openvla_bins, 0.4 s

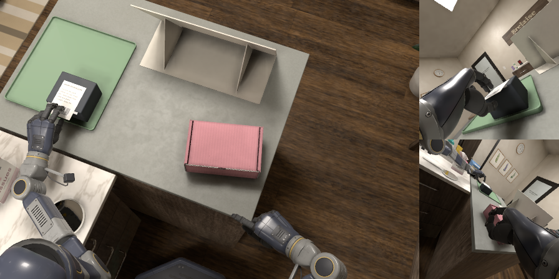R 118 237 1089, -28 8 96, -69 -71 -14, 0, tips 33 78 94, 29 110 121, 5 40 64, -10 37 59, -22 38 55. L -446 -71 1221, 11 -58 81, -8 80 59, 31, tips 15 -24 124, 23 -69 126, 6 -69 125, -10 -40 66, -21 -39 59. Base. Camera 2096, 0 -34 -94

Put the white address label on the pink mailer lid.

128 128 128 128 128 128 0 128 128 128 128 128 128 128 128 128 128 128 128 128 128 128 128 128 128 128 128 128 46 128 123 129 128 136 128 128 134 128 128 128 128 128 128 128 128 128 128
